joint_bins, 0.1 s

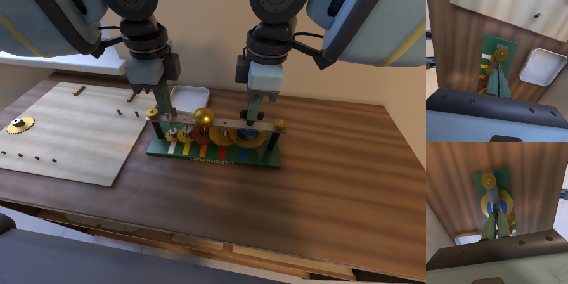R joints 138 16 -89 90 104 -94 -18, 509 -26 937, -1 0 -100, -100 -5 1, 7. L joints 135 38 -86 105 101 -98 -20, 500 166 934, 0 -1 -100, 100 4 0, 1. Torso joints 301. Base. Head 9 52. Camera 221 12 1194, 60 10 -79, 16 -99 0

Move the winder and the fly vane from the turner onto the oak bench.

129 127 129 126 129 126 127 1 129 127 129 125 130 126 127 0 128 128 128 128 128 128
